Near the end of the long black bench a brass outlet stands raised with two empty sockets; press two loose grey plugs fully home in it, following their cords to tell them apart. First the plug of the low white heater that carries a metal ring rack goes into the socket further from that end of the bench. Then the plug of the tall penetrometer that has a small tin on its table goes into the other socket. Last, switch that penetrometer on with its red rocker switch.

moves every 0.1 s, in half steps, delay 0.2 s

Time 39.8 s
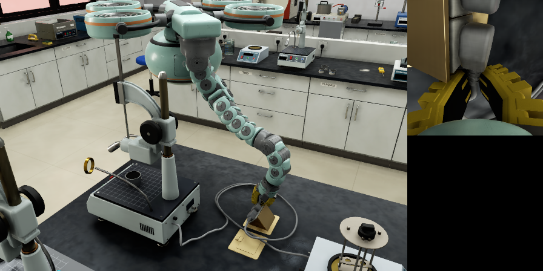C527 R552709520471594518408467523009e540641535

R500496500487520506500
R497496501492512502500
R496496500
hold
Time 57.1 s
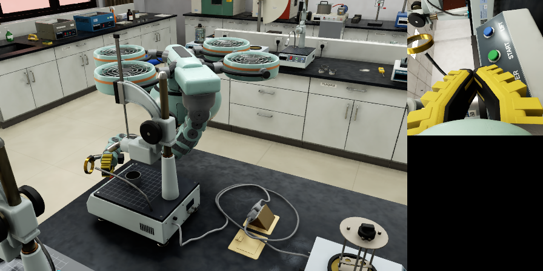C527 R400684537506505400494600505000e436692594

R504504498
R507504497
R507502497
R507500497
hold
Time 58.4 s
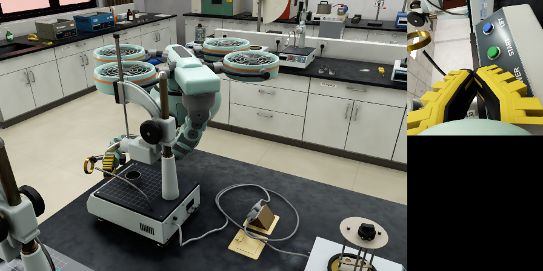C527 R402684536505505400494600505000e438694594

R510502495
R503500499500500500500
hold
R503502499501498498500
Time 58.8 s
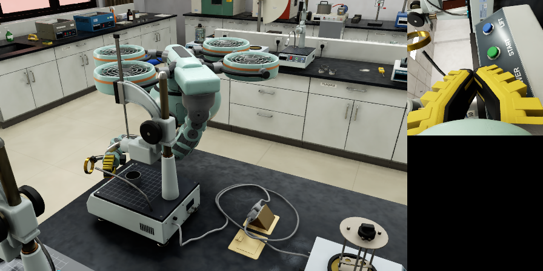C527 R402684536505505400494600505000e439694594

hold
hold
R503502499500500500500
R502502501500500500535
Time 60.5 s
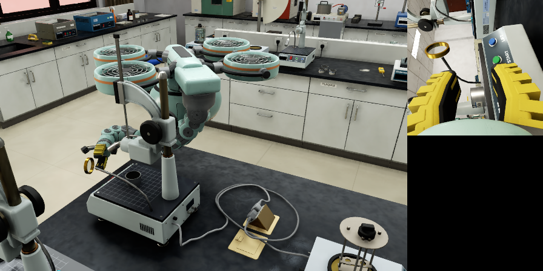C527 R390680549506505400494600505036e427684600

hold
hold
hold
hold
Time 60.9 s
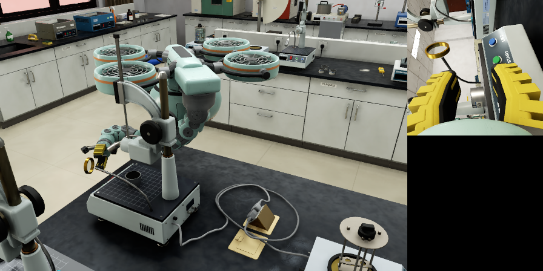C527 R390680549506505400494600505036e427684600

hold
hold
hold
hold
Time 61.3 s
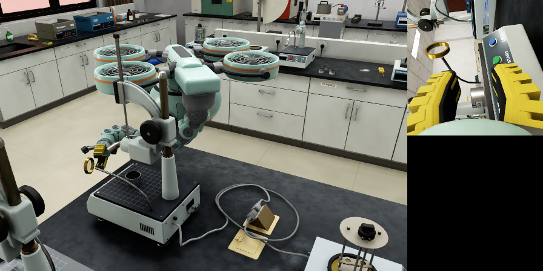C527 R390680549506505400494600505036e427684600

done
